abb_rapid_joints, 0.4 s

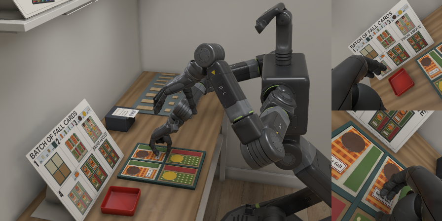R joints 83 -15 -89 70 44 -86 84, 480 202 838, -6 0 -100, 100 3 -6, 27, tips 15 26 124, 24 67 126, 6 68 125, -10 40 66, -21 39 60. L joints 120 83 -63 110 94 -104 26, 360 423 1167, 0 0 -100, -100 0 0, 96, tips 15 12 123, 21 -106 124, 4 -106 125, -13 -107 122, -28 -104 102. Torso joints 233. Base. Camera 109 1453 1725, 24 -85 -47, -97 -25 -3
T_ROB_R: MoveAbsJ [83.3,-15.2,-88.8,70.0,44.1,-86.3,84.4], vmax, fine, tool0;
T_ROB_R: g_MoveTo 27.3;
T_ROB_R: Set_thumb [14.6,25.5,124.5];
T_ROB_R: Set_index [23.5,67.4,125.8];
T_ROB_R: Set_middle [6.2,68.3,125.5];
T_ROB_R: Set_ring [-9.6,39.9,65.9];
T_ROB_R: Set_little [-21.2,38.9,59.7];
T_ROB_L: MoveAbsJ [120.1,83.4,-62.9,109.7,93.6,-104.3,26.4], vmax, fine, tool0;
T_ROB_L: g_MoveTo 96.0;
T_ROB_L: Set_thumb [15.1,12.0,123.1];
T_ROB_L: Set_index [21.1,-105.7,124.2];
T_ROB_L: Set_middle [4.0,-106.2,125.3];
T_ROB_L: Set_ring [-12.5,-106.9,121.6];
T_ROB_L: Set_little [-28.1,-104.4,102.2];
Set_torso [233.1];
Set_base [0.0,0.0,0.0];

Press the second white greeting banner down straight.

T_ROB_R: MoveAbsJ [82.8,-15.5,-90.0,69.3,44.5,-85.4,84.9], vmax, fine, tool0;
T_ROB_R: Set_thumb [14.8,25.6,124.5];
T_ROB_R: Set_ring [-9.7,39.8,65.8];
T_ROB_R: Set_little [-20.8,38.7,59.9];
T_ROB_L: MoveAbsJ [119.9,83.5,-63.1,109.8,93.6,-104.1,26.3], vmax, fine, tool0;
Set_torso [234.0];
Set_base [0.0,0.2,0.0];
